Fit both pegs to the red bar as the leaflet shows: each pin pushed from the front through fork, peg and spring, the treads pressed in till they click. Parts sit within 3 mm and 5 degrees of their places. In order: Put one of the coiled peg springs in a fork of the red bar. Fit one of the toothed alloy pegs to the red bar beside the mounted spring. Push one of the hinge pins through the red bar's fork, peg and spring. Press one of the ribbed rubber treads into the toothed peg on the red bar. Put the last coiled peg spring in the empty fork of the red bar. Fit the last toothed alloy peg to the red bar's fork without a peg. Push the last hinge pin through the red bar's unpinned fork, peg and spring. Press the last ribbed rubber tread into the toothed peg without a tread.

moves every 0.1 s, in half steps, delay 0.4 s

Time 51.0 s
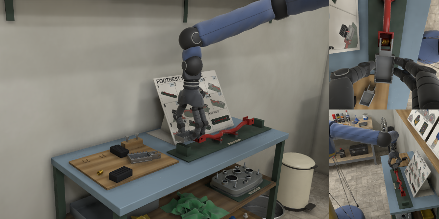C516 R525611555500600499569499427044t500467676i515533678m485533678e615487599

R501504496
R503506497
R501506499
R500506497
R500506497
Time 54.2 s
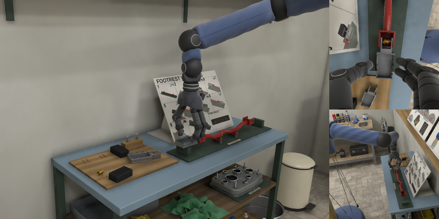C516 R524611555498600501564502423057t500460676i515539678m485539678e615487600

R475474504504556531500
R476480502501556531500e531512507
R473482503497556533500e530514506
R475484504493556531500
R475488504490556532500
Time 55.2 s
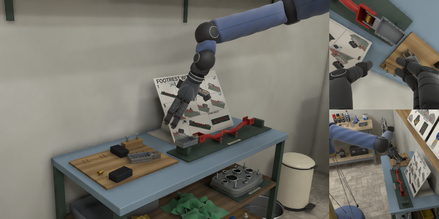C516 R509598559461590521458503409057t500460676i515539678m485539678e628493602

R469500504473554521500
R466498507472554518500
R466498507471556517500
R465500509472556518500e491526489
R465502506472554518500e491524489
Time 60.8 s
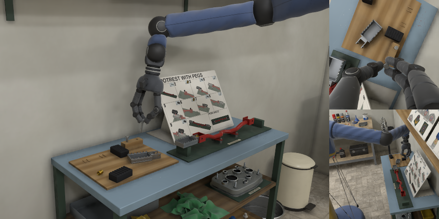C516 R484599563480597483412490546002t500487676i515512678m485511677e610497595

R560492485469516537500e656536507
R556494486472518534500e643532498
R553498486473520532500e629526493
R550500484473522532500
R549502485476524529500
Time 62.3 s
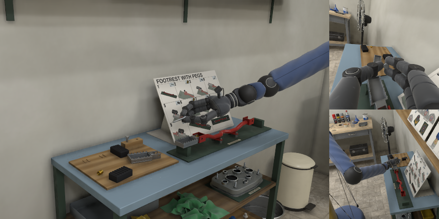C516 R525596552406526478472481594002t500487676i515512678m485511677e700521592

R554538476491556519500
R550542478492558515500e506632381
R546544480495556512500
R542546478498552509500
R537548483499550507500
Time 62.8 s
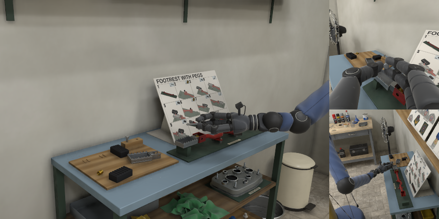C516 R539603547402507518518492598002t500487676i515511678m485511677e708547572

R532548486500548506500
R522542491500540503500
R508530500500528503500
R500520503500518500500e482532443
R499508501
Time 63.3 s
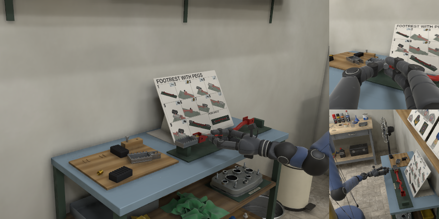C516 R551615544420500560560499580002t500487676i515511678m485511677e705576538

R501500499500504500500
R501498499
hold
R499498499
R496496502e508500494
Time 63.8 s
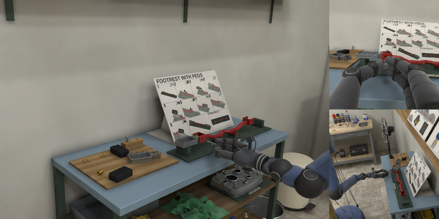C516 R553621545432499573573500568002t500487676i515511678m485511677e701584526

R496494504500498500500e514500491
R496494504e515500492
R495494506500498500500e514498494
R493496505500496500500e514498494
R493496505e514498494
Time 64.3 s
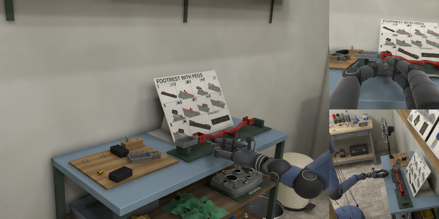C516 R552621546432499573573500568002t500487676i515511678m485511677e702584524

R496496504500498500500e512500492
R494494503500498500500e508498497
R493496505e503498503
R493496505e500498506
R497498503
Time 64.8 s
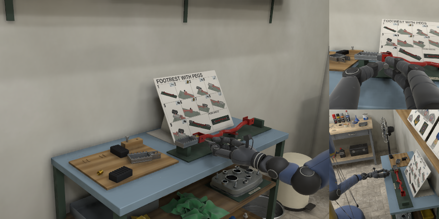C516 R550620548430499572572500570002t500487676i515511678m485511677e705585521

R497498503
R497496503
R496496502
R496496502
R496498504
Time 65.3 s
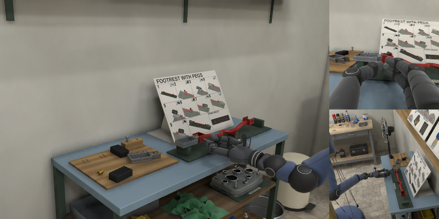C516 R548620549430500571571500570002t500487676i515511678m485511677e705585521

R495498506
R493496505
R493496505
R493498505
R495498506
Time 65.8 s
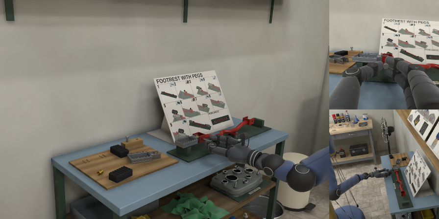C516 R547620551430500571571500570002t500487676i515511678m485511677e704585521

R495496506
R493496505
R493498505
R495498506
R495496506
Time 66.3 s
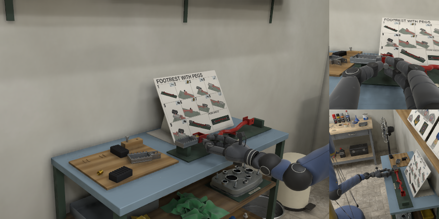C516 R545620553430500571571500570002t500487676i515511678m485511677e702585522

R493496505
R494496503
R496496502
R497496500
R497498500
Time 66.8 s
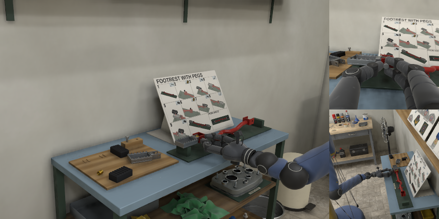C516 R543620555430500571571500570002t500487676i515511678m485511677e701585523

hold
hold
R501496499
hold
hold
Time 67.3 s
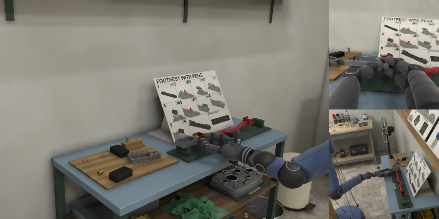C516 R542620556430500571571500570001t500487676i515511677m485511677e700585523

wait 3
Rt500501500i500499500m500499500
Rt500498500i500502500m500503500
Rt500495501i500505501m500506501
Rt500495501i500506501
Rt500496500m500505501
Ri500505501m500504501
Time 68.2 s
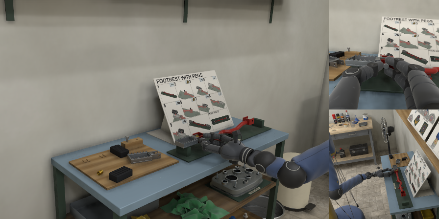C516 R542620556430500571571500570003t500487676i515512677m485511677e700585523

Rm500504501
hold
R503498494i500503500
R509498490
R518498484i500499500m500500499
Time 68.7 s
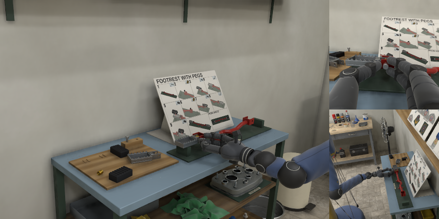C516 R542620556430500571571500570013t500482676i515517678m485517678e700585523

R523496481m500498499
R525496490500502500500i500498500
R526498507500504500500m500499500
R516500518
R507500520503502500500
R499498516
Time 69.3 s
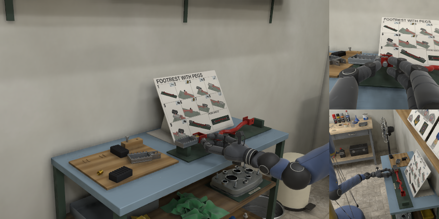C516 R546620553430500571571500570014t500481676i515518678m485518678e704585522

R493496510
R493496507
R494496503
R497496503
R497496503e496496510
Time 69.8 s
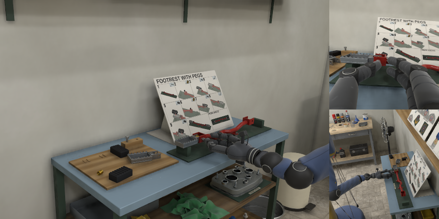C516 R549620558431499573573499569014t500481676i515517678m485517678e705584523

hold
Rt500500501
hold
hold
Rt500499501
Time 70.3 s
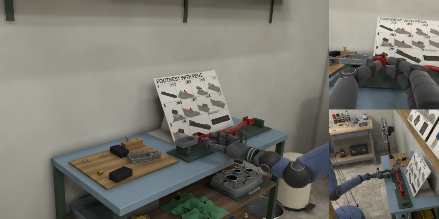C516 R548620559431499572572499569013t500482676i515517678m485517678e704584524

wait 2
Rt500498501
hold
Rt500495501i500502500m500502500
R503484494t500485501i500511500m500511500
R509470484t500474501i500519500m500519500
R510460474505496488500t500480500i500517500m500517500
R506454470514490472500t500492499
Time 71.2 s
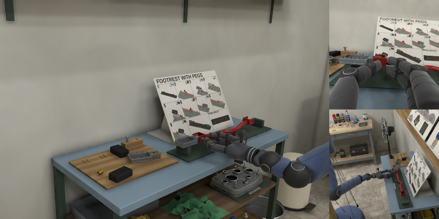C516 R548620559431499572572499569014t500482676i515518678m485518678e704584524

R492452471521486459500t500500499e517470553
R479452470525482455500t500502500e504468561
R468454470529478453500e497468562
R462462471530474452500t500501500e490468561
R462470471532472453500e489468560
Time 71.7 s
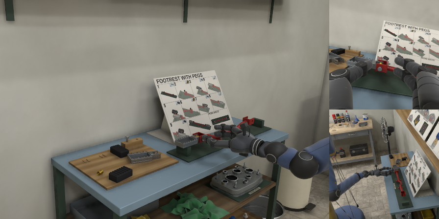C516 R548610553427506568566479572055t500459677i515537678m485537678e709579530

R463472469533472457500e483466560
R466478469535470459500e482466562
R465480470535468459500e480464563
R463484472536466460500e477462563
R463486472537466463500e475460563
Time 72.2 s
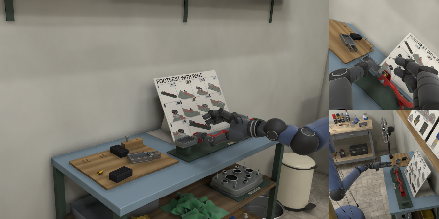C516 R539602544419522555530435570054t500461677i515537678m485537678e705572545

R465490470538464464500
R465492473540462466500
R468494473538462467500
R468494473538462470500
R468494473541460470500
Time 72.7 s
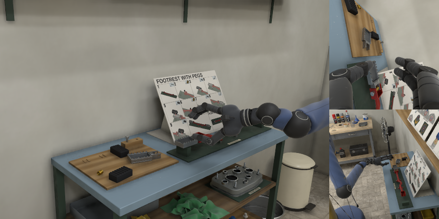C516 R528598537415535540483411542054t500461677i515537678m485537678e697565558

R468496473540460471500e460450558
R468496476540460474500
R468496476540458474500
R468496473540458474500
R468496473540458477500
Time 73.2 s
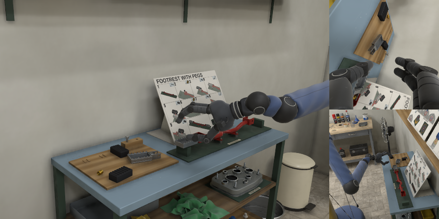C516 R519598529416547526450414494054t500461677i515537678m485537678e686556571

R468496473542456478500
R468496473540456480500e444460535
R468496473540456480500
R468498473542456481500
R468500473542456481500
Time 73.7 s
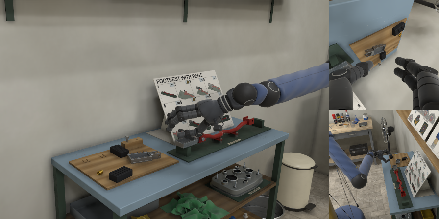C516 R510598522419557515446439441054t500461677i515537678m485537678e673548580

R468498473540456483500
R466498475540456483500
R466500472542454484500
R465498470542454484500e418472506
R465500470542456484500e414472502
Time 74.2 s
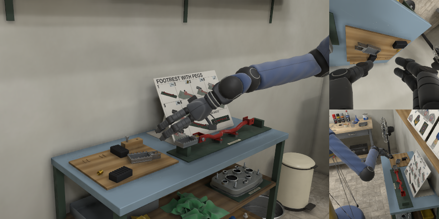C516 R501598516425565508472479406054t500461677i515537678m485537678e655541585

R465502470540456485500e415474498
R465502468540456485500
R465502468542456487500
R462504468542456487500
R460506466540456485500
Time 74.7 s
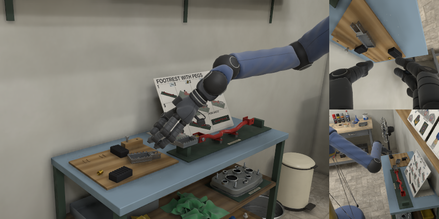C516 R493599509431572505510517402054t500461677i515537678m485537678e637536586

R460508466539458487500
R456514462528470490500
R451520458515484495500
R462522465
R479522478
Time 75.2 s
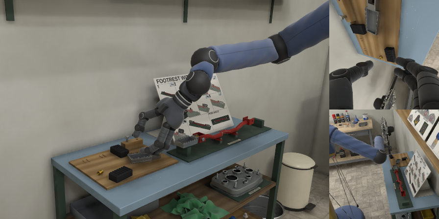C516 R481602500438578507555550433054t500461677i515537678m485537678e609528580

R492514490
R500504494
hold
hold
R492504503500500492500
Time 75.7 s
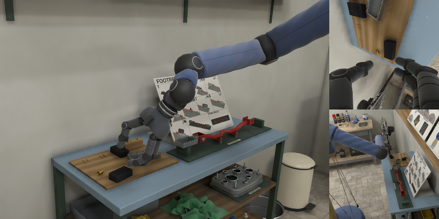C516 R472608493439579508561553441054t500461677i515537678m485537678e598530573

R485510508498500482500e464490483
R481510509496500472500
R479508511494500459500
R479512511493500448500
R479514511495502441500
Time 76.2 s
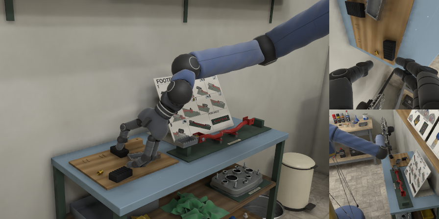C516 R471610494444582507564549440054t500461677i515537678m485537678e594530571

R482518508493502442500e373436416
R486522503495502452500e385424424
R492530503499502469500e422444443
R500538500e460472466
R503534500e482488484
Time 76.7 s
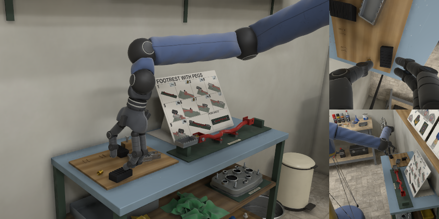C516 R466616497486599501578511438054t500461677i515537678m485537678e568520554

R503522500e490494491
R501512499e491498492
hold
hold
hold
